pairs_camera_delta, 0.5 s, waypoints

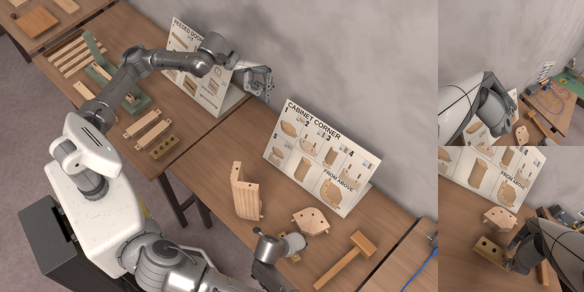R 268 374 1525, 10 52 85, 89 -44 16, 10, tips 15 32 134, 17 69 135, 7 47 80, -11 44 71. L 149 -149 1312, 31 94 15, -94 32 -9, 0, tips 22 -47 87, 19 -51 134, 7 -47 80, -11 -43 72. Camera 1572, -10 -52 -85

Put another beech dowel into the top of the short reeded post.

R: position x=+1 y=+6 z=+10 rotation rx=+0.0 ry=+0.0 rz=+0.0 grip=-1 thumb thumb_x=+0 thumb_y=+2 thumb_z=+0 index index_x=+0 index_y=-1 index_z=+0 middle middle_x=+0 middle_y=+0 middle_z=+0 ring ring_x=+0 ring_y=+0 ring_z=+0 | L: position x=+0 y=+0 z=+0 thumb thumb_x=+0 thumb_y=+0 thumb_z=+1 index index_x=+0 index_y=-1 index_z=+1 middle middle_x=+0 middle_y=+0 middle_z=+0 ring ring_x=+0 ring_y=+0 ring_z=+0
